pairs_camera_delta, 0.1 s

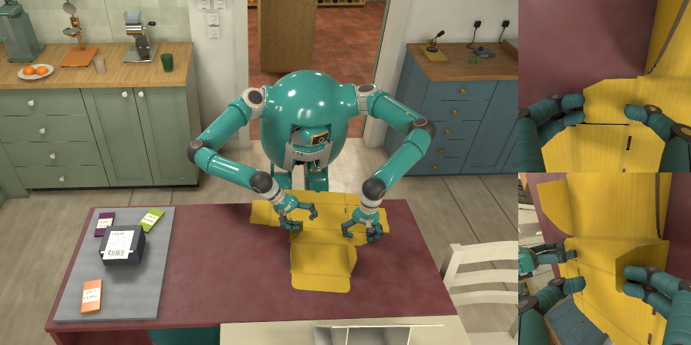R 163 176 1431, 66 61 43, -75 47 47, 44, tips 0 -31 130, 12 30 131, -12 30 131. L 354 232 1452, -4 77 64, -100 -9 4, 46, tips 0 32 130, 12 -31 131, -12 -31 131. Base. Camera 1113, 0 -76 -64

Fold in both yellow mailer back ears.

R: position x=+8 y=+12 z=+7 rotation rx=-0.2 ry=+2.1 rz=-2.4 grip=+1 thumb thumb_x=+0 thumb_y=+0 thumb_z=-1 index index_x=+0 index_y=+0 index_z=+0 middle middle_x=+0 middle_y=+2 middle_z=+1 | L: position x=-2 y=+3 z=+5 rotation rx=+0.3 ry=+0.1 rz=+0.1 grip=-3 thumb thumb_x=+0 thumb_y=+1 thumb_z=+1 index index_x=+0 index_y=+4 index_z=-1 middle middle_x=+0 middle_y=+4 middle_z=+0 | base forward=+0 left=+0 turn_left=+0.0
